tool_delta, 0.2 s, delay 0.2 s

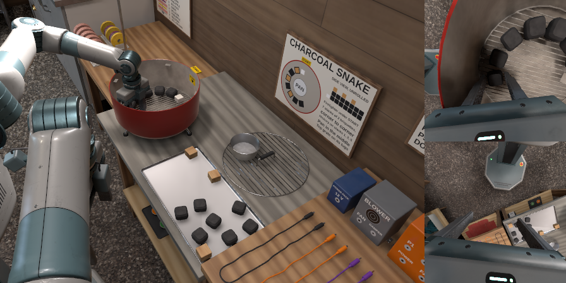R -200 592 372, 0 100 0, -1 0 100, 128. L -269 935 1080, 0 100 0, 56 0 83, 54. Base. Camera 1034, 2 70 72, 100 -3 0

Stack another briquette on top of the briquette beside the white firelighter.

R500500500 L491501431501500501500 B500500500
